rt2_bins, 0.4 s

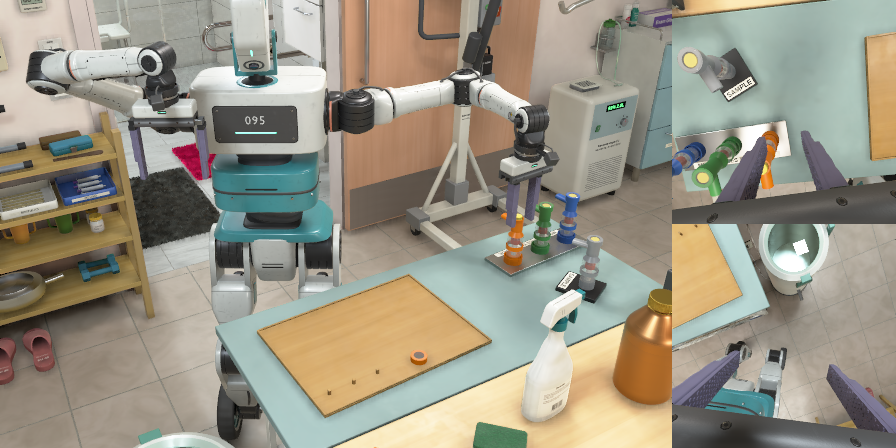R 320 -160 361, 0 0 -100, 1 -100 0, 128. L 200 646 182, 0 1 -100, 55 -83 -1, 51. Base. Camera 1713 281 1030, -87 -5 -50, -5 100 -2

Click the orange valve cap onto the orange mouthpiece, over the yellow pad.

0 128 128 128 128 128 128 0 186 82 108 128 128 128 154 128 128 128
